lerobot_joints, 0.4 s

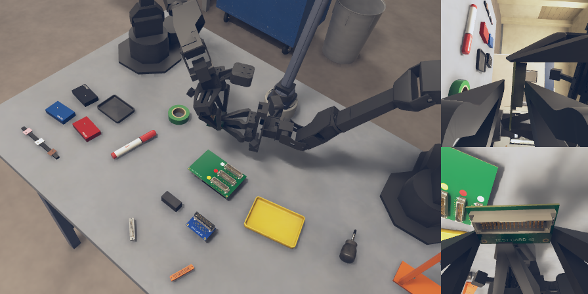R joints 58 9 100 21 55 -64, 246 -58 130, -10 40 -91, -93 -37 -6, 59. L joints 72 25 120 4 -54 -93, 246 -52 125, 37 -93 -2, 0 -2 100, 18. Camera 780 241 811, -54 -29 -79, -57 82 9
{"right_j1.pos": 58.1, "right_j2.pos": 9.2, "right_j3.pos": 100.1, "right_j4.pos": 21.1, "right_j5.pos": 55.3, "right_j6.pos": -64.4, "right_grip.pos": 89, "left_j1.pos": 71.7, "left_j2.pos": 24.8, "left_j3.pos": 120.5, "left_j4.pos": 4.5, "left_j5.pos": -54.5, "left_j6.pos": -93.0, "left_grip.pos": 27}

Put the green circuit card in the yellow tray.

{"right_j1.pos": 58.1, "right_j2.pos": 9.2, "right_j3.pos": 100.1, "right_j4.pos": 21.1, "right_j5.pos": 55.3, "right_j6.pos": -64.4, "right_grip.pos": 74, "left_j1.pos": 72.4, "left_j2.pos": 26.0, "left_j3.pos": 118.4, "left_j4.pos": 4.8, "left_j5.pos": -53.6, "left_j6.pos": -93.6, "left_grip.pos": 27}
